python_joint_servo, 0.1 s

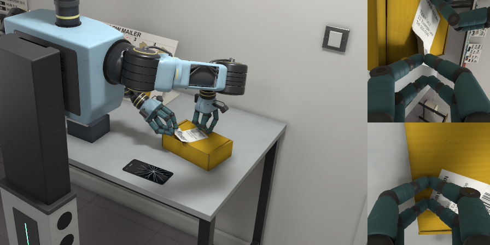R joints 76 33 -101 79 -99 69 55, 516 -169 81, 0 0 -100, -99 12 0, 0, tips 19 -5 129, 19 5 129, -19 4 129, -19 -7 129. L joints 43 30 -82 95 -95 22 -43, 410 -99 102, 13 -86 -50, 7 -49 87, 0, tips 19 0 130, 19 -14 130, -19 -7 131, -19 5 131. Torso joints 791. Base. Camera -812 -961 986, 72 48 -50, 58 -82 5
right.servo_j([1.321, 0.580, -1.766, 1.379, -1.724, 1.206, 0.967])
right.gripper.move(0.000)
right.move_thumb(0.019, -0.005, 0.129)
right.move_index(0.019, 0.005, 0.129)
right.move_middle(-0.019, 0.004, 0.129)
right.move_ring(-0.019, -0.007, 0.129)
left.servo_j([0.754, 0.524, -1.439, 1.649, -1.661, 0.385, -0.744])
left.gripper.move(0.000)
left.move_thumb(0.019, 0.000, 0.130)
left.move_index(0.019, -0.014, 0.130)
left.move_middle(-0.019, -0.007, 0.131)
left.move_ring(-0.019, 0.005, 0.131)
torso.move(0.791)
base.move(0.000, 0.000, 0.000)

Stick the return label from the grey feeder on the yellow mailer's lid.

right.servo_j([1.355, 0.613, -1.758, 1.436, -1.714, 1.237, 0.984])
right.gripper.move(0.051)
right.move_thumb(0.019, -0.035, 0.131)
right.move_index(0.019, 0.036, 0.131)
right.move_middle(-0.019, 0.036, 0.131)
right.move_ring(-0.019, -0.036, 0.131)
left.servo_j([0.753, 0.526, -1.440, 1.654, -1.666, 0.383, -0.739])
left.move_thumb(0.019, -0.005, 0.127)
left.move_index(0.019, -0.005, 0.126)
left.move_middle(-0.019, 0.004, 0.125)
left.move_ring(-0.019, -0.007, 0.125)
